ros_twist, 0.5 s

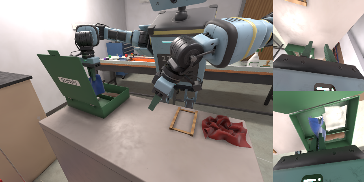R 482 -380 186, 0 -1 -100, 0 -100 1, 4. L 569 27 172, 0 -42 -91, 100 -1 0, 40. Base. Camera 943 169 420, -78 -45 -44, -48 88 -5

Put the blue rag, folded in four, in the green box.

right_twist: {linear: {x: -0.001, y: -0.067, z: -0.055}, angular: {x: 0.00, y: 0.00, z: 0.00}}
right_gripper: {position: 0.005}
left_twist: {linear: {x: 0.000, y: 0.000, z: 0.000}, angular: {x: 0.00, y: 0.00, z: 0.00}}
left_gripper: {position: 0.040}
cmd_vel: {linear: {x: 0.000, y: 0.000}, angular: {z: 0.000}}
